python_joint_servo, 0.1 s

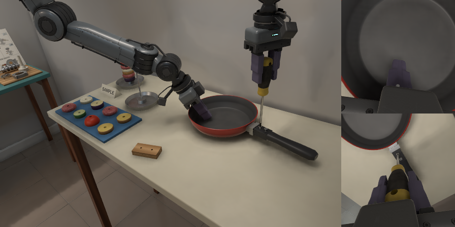R joints 62 43 -81 81 -76 -18 50, 496 -290 202, -1 0 -100, 96 -28 -1, 33. L joints 13 -7 -44 54 -2 -37 7, 455 -103 21, 39 -33 -86, -65 -76 0, 0. Torso joints 693. Base. Camera -15 -672 475, 43 74 -51, 82 -56 -12
right.servo_j([1.079, 0.753, -1.422, 1.411, -1.320, -0.310, 0.872])
right.gripper.move(0.033)
left.servo_j([0.224, -0.114, -0.774, 0.947, -0.034, -0.653, 0.119])
left.gripper.move(0.000)
torso.move(0.693)
base.move(0.000, 0.000, 0.000)

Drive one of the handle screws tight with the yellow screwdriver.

right.servo_j([1.069, 0.753, -1.422, 1.414, -1.309, -0.324, 1.343])
right.gripper.move(0.023)
left.servo_j([0.225, -0.117, -0.774, 0.929, -0.033, -0.645, 0.119])
